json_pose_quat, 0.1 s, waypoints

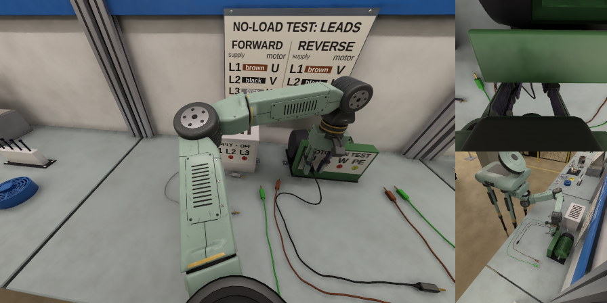R 658 -228 89, 0 0 -100, 0 -100 0, 34. Base. Head 7 40. Camera 241 10 477, 76 9 -64, 12 -99 0
{"arm": {"position": [0.658, -0.228, 0.089], "rotation": [0.000, 1.000, -0.001, 0.000], "gripper": 0.034}, "base": [0.000, 0.000, 0.000], "head": [0.121, 0.693]}

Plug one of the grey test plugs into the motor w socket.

{"arm": {"position": [0.647, -0.227, 0.093], "rotation": [0.000, 1.000, -0.003, -0.004]}}
